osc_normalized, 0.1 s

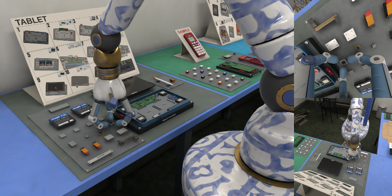R 466 124 7, 1 1 -100, 86 50 1, 26, tips 0 -21 132, 18 10 132, -18 11 132. Base. Camera -84 497 419, 65 -61 -45, -68 -73 -1

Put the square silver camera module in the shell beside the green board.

[0.000, 0.000, 0.000, 0.000, 0.000, 0.000, 0.78, 0.000, 0.038, 0.000, -0.031, -0.019, 0.000, 0.031, -0.019, 0.000, 0.000, 0.000, 0.000]
